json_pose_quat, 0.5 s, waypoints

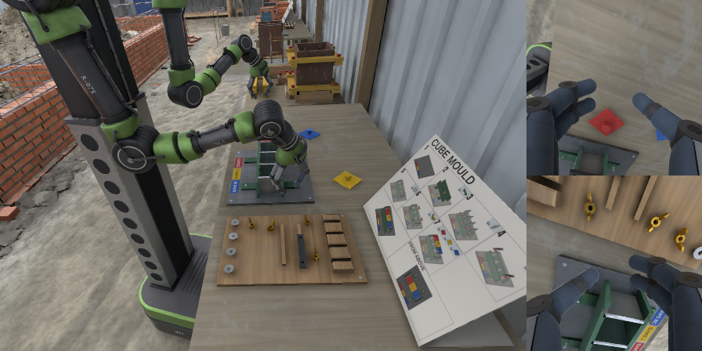R 513 -73 975, -5 -4 -100, -77 -64 6, 33, tips 0 -26 145, 12 24 146, -12 24 146. L 254 529 1013, 0 0 -100, 87 50 0, 39, tips 0 29 145, 12 -27 147, -12 -28 147. Base. Camera 637 -702 1500, -25 76 -60, 96 27 -6
{"right": {"position": [0.513, -0.073, 0.975], "rotation": [0.029, 0.905, -0.423, -0.014], "gripper": 0.033, "thumb": [0.000, -0.026, 0.145], "index": [0.012, 0.024, 0.146], "middle": [-0.012, 0.024, 0.146]}, "left": {"position": [0.254, 0.529, 1.013], "rotation": [0.002, 0.500, 0.866, -0.002], "gripper": 0.039, "thumb": [0.000, 0.029, 0.145], "index": [0.012, -0.027, 0.147], "middle": [-0.012, -0.028, 0.147]}, "base": [0.000, 0.000, 0.000]}

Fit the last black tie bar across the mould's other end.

{"right": {"position": [0.568, -0.198, 0.940], "rotation": [0.028, 0.798, -0.602, -0.020], "gripper": 0.034, "middle": [-0.012, 0.025, 0.147]}, "left": {"middle": [-0.012, -0.027, 0.147]}, "base": [0.000, -0.001, 0.000]}
